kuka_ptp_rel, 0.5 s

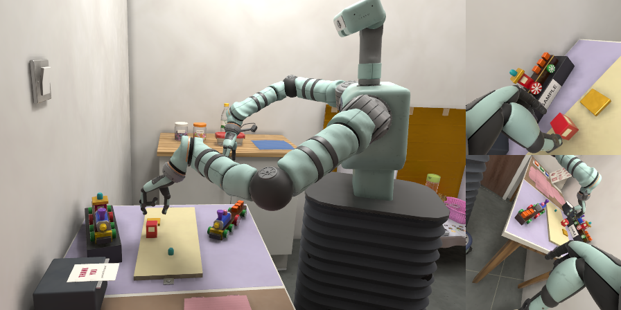R joints 85 62 -92 96 133 -46 -39, 489 -142 113, 0 -2 -100, 11 99 -2, 61, tips 13 -11 103, 13 89 104, 6 36 62. L joints 44 55 -37 96 61 -92 91, 571 321 89, -1 -1 -100, -92 -39 1, 25, tips 12 -13 104, 13 -65 106, 5 -36 62. Torso joints 261. Base. Camera 145 1145 517, 24 -93 -27, -96 -26 5

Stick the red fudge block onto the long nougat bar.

R: GRIP(60.7)
L: PTP_REL {A1 0.25, A2 -0.01, A3 0.28, A4 -1.57, A5 -0.14, A6 1.03, A7 -0.96}
L: GRIP(25.0)
